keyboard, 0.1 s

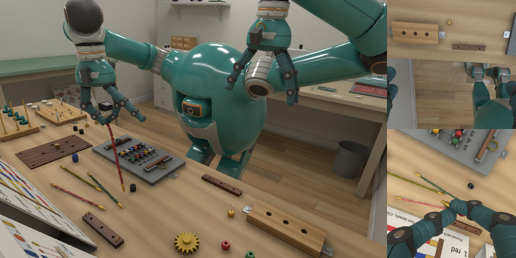R -212 238 551, 6 100 -1, 99 -6 -14, 41, tips 0 -3 142, 12 6 144, -12 104 128. L 154 140 525, 0 100 0, -80 0 60, 126, tips 0 75 145, 12 -74 147, -12 -74 147. Base. Camera 434, 2 42 91, 100 -4 0

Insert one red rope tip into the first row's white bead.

R> d2 f7 q3 x15
